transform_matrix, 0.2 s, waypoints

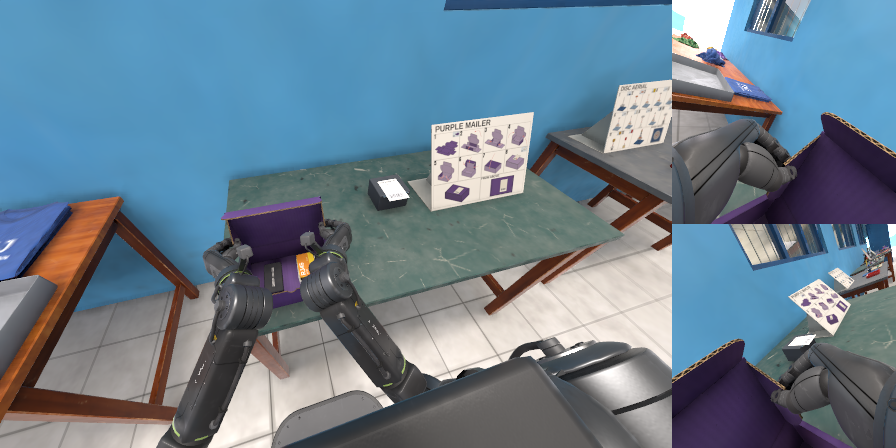R 497 -97 963, 89 28 -36, 30 -95 1, 0, tips 13 34 104, 16 46 106, 4 45 106, -10 42 102, -23 43 91. L 500 118 963, 88 -30 -36, -32 -95 -1, 0, tips 14 -34 104, 16 -47 106, 3 -46 105, -11 -48 102, -23 -42 92. Base. Camera 128 -22 1374, 65 -19 -74, -27 -96 0
right matrix: 0.343 0.303 0.889 0.497 0.116 -0.953 0.280 -0.097 0.932 0.007 -0.362 0.963; gripper: 0.000; thumb: 0.013 0.034 0.104; index: 0.016 0.046 0.106; middle: 0.004 0.045 0.106; ring: -0.010 0.042 0.102; little: -0.023 0.043 0.091
left matrix: 0.342 -0.324 0.882 0.500 -0.124 -0.946 -0.299 0.118 0.931 -0.007 -0.364 0.963; gripper: 0.000; thumb: 0.014 -0.034 0.104; index: 0.016 -0.047 0.106; middle: 0.003 -0.046 0.105; ring: -0.011 -0.048 0.102; little: -0.023 -0.042 0.092
base: 0.000 0.000 0.000

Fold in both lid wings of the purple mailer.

right matrix: 0.344 0.317 0.884 0.498 0.118 -0.949 0.294 -0.093 0.932 0.003 -0.363 0.963; thumb: 0.013 0.053 0.096; index: 0.016 0.029 0.100; middle: 0.004 0.037 0.102; ring: -0.010 0.041 0.101; little: -0.023 0.043 0.092
left matrix: 0.343 -0.336 0.877 0.500 -0.126 -0.942 -0.312 0.114 0.931 -0.004 -0.365 0.962; thumb: 0.013 -0.050 0.097; index: 0.016 -0.032 0.100; middle: 0.004 -0.041 0.103; little: -0.022 -0.041 0.092
